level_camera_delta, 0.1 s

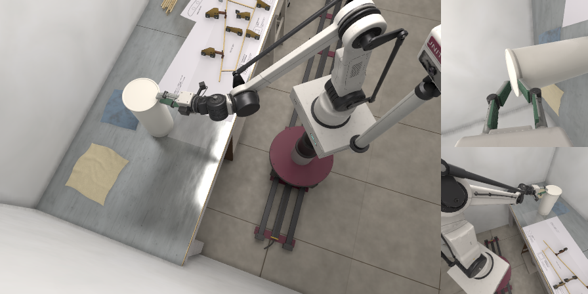R -281 948 538, -91 25 32, 24 97 -8, 18. Base. Camera 2121, -5 94 33, 100 5 0

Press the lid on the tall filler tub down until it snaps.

R504472499496500487500 B500500500
